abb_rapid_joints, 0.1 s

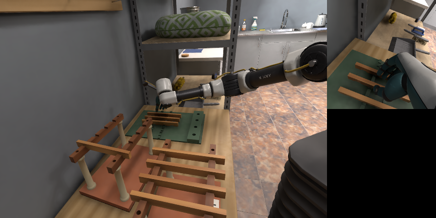R joints 4 62 70 21 -80 122, 328 -775 103, 29 -21 -93, -59 -81 0, 24, tips 15 27 124, 21 66 126, 4 66 126, -12 66 121, -27 68 109. Torso joints 353. Base. Camera 559 104 583, -25 -84 -47, -94 33 -9
MoveAbsJ [4.2,62.3,69.9,20.6,-80.2,122.1], vmax, fine, tool0;
g_MoveTo 23.6;
Set_thumb [14.8,27.5,124.4];
Set_index [21.5,66.1,125.7];
Set_middle [4.1,66.0,125.8];
Set_ring [-12.5,66.3,121.5];
Set_little [-27.1,68.1,109.4];
Set_torso [353.5];
Set_base [0.0,0.0,0.0];

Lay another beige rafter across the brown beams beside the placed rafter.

MoveAbsJ [-1.2,64.9,65.2,24.1,-71.4,123.0], vmax, fine, tool0;
g_MoveTo 23.8;
Set_thumb [14.9,27.3,124.4];
Set_middle [4.2,66.0,125.3];
Set_ring [-12.5,66.1,121.4];
Set_little [-27.0,67.5,109.5];
